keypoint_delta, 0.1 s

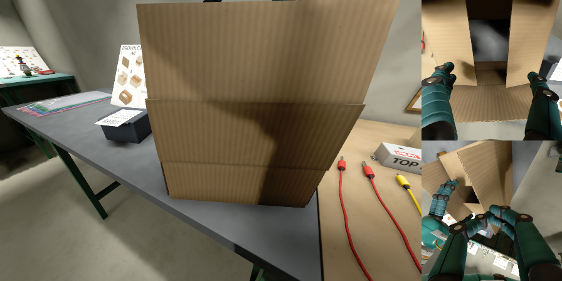R 82 -73 151, -28 85 44, -26 38 -89, 0, tips 0 -4 143, 12 4 146, -12 4 146. L 54 -7 306, -3 100 0, -99 -3 15, 126, tips 0 74 145, 12 -73 147, -12 -73 146. Base. Head 7 32. Camera 252, 0 53 85, 100 0 0

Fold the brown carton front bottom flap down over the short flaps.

R500500500501499504499502496t500499500i500499500m500500500 L500517516501501494503499506t500500500i500500500m500500500 B500500500
